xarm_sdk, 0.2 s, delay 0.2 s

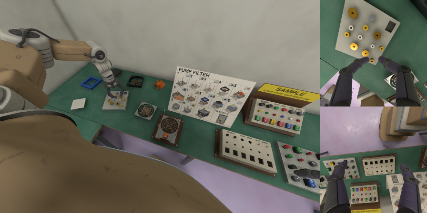R 271 -363 313, 0 0 -100, 0 100 0, 126, tips 0 -74 146, 0 74 147. L 364 512 93, 0 -1 -100, 84 -54 1, 22, tips 0 20 146, 0 -18 146. Base. Head 28 55. Camera 79 35 647, 50 27 -82, 47 -88 0
right.set_servo_cartesian([270.5, -363.1, 312.6, 179.8, 0.1, -180.0])
right.set_gripper_position(850)
right.move_thumb(0.0, -74.4, 146.1)
right.move_index(0.0, 73.7, 146.7)
left.set_servo_cartesian([364.3, 511.7, 92.8, 179.5, 0.5, 57.6])
left.set_gripper_position(145)
left.move_thumb(0.0, 19.7, 145.6)
left.move_index(0.0, -18.5, 146.4)
base.move(0.0, 0.0, 0.0)
head.move(28.1, 55.0)

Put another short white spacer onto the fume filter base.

right.set_servo_cartesian([270.6, -363.1, 312.6, 179.8, 0.1, -180.0])
right.move_index(0.0, 73.6, 146.8)
left.set_servo_cartesian([356.1, 572.1, 68.4, 180.1, 0.0, 68.3])
left.set_gripper_position(146)
left.move_thumb(0.0, 18.9, 145.6)
left.move_index(0.0, -17.8, 146.4)
